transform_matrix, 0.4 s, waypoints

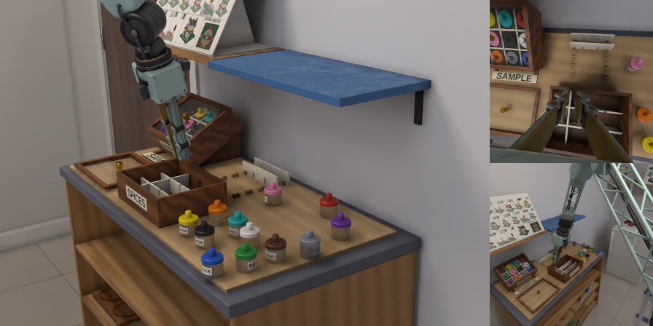R 790 -260 950, 26 10 -96, -3 -99 -11, 18. Base. Camera 58 -1771 1480, 49 81 -33, 85 -53 -4
matrix: 0.965 -0.026 0.260 0.790 -0.052 -0.994 0.095 -0.260 0.256 -0.105 -0.961 0.950; gripper: 0.018
base: 0.000 0.000 0.000

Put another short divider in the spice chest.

matrix: 0.901 -0.011 0.433 0.856 -0.057 -0.994 0.094 -0.278 0.429 -0.109 -0.896 0.939; gripper: 0.074
